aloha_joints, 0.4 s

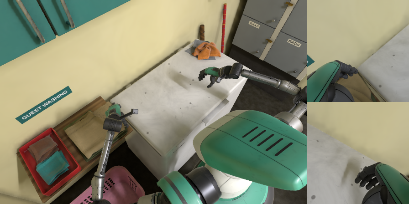R joints 83 90 -77 120 74 -47 33, 491 -319 1000, 12 14 -98, 99 10 13, 50, tips 15 14 125, 21 79 125, 4 79 125, -13 80 122, -28 82 109. L joints 58 63 -40 117 63 -68 43, 530 201 1041, 10 -24 -97, -98 12 -13, 96, tips 15 12 123, 21 -104 125, 4 -107 125, -13 -106 122, -29 -105 102. Torso joints 259. Base. Camera -2 305 1906, 49 -27 -83, -53 -85 -4
[1.005, 1.099, -0.698, 2.049, 1.092, -1.184, 0.746, 1.00, 0.015, 0.012, 0.123, 0.021, -0.104, 0.125, 0.004, -0.107, 0.125, -0.013, -0.106, 0.122, -0.029, -0.105, 0.102, 1.451, 1.575, -1.353, 2.102, 1.296, -0.813, 0.576, 0.52, 0.015, 0.014, 0.125, 0.021, 0.079, 0.125, 0.004, 0.079, 0.125, -0.013, 0.080, 0.122, -0.028, 0.082, 0.109, 0.259, 0.000, 0.000, 0.000]

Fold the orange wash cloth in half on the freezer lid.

[1.009, 1.093, -0.701, 2.048, 1.088, -1.189, 0.748, 1.00, 0.015, 0.012, 0.123, 0.021, -0.106, 0.125, 0.004, -0.106, 0.125, -0.012, -0.107, 0.121, -0.029, -0.105, 0.102, 1.449, 1.575, -1.354, 2.098, 1.301, -0.809, 0.570, 0.52, 0.015, 0.014, 0.125, 0.021, 0.079, 0.125, 0.004, 0.079, 0.125, -0.013, 0.080, 0.122, -0.028, 0.081, 0.109, 0.259, 0.006, -0.077, 0.026]
